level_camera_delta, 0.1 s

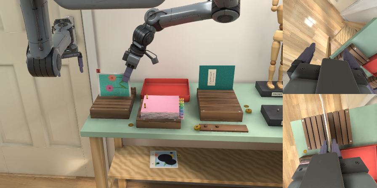R -87 463 1158, -41 91 5, 11 0 99, 16. L -352 452 1236, 0 100 0, 92 0 39, 94. Base. Camera 599, -2 43 90, 100 4 0

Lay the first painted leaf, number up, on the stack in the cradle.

R499502500500500500500 L500500500
